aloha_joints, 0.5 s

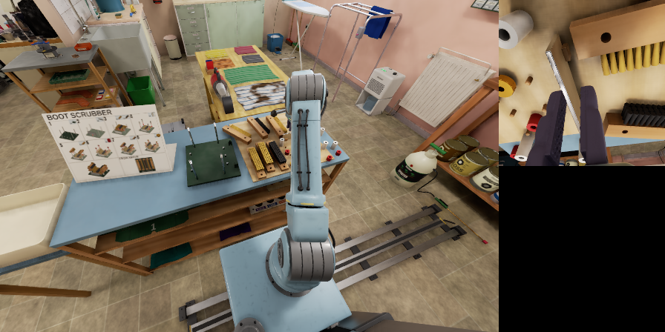R joints 20 52 -11 72 -8 67 40, 633 -271 82, 0 0 -100, 100 0 0, 15. Torso joints 484. Base. Head -19 52. Camera 11 160 665, 59 -20 -78, -32 -95 0
[0.343, 0.906, -0.188, 1.248, -0.146, 1.177, 0.698, 0.21, 0.484, 0.000, 0.000, 0.000, -0.328, 0.901]

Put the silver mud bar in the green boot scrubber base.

[0.370, 0.929, -0.180, 1.319, -0.102, 1.061, 0.697, 0.21, 0.484, 0.000, 0.000, 0.000, -0.329, 0.900]
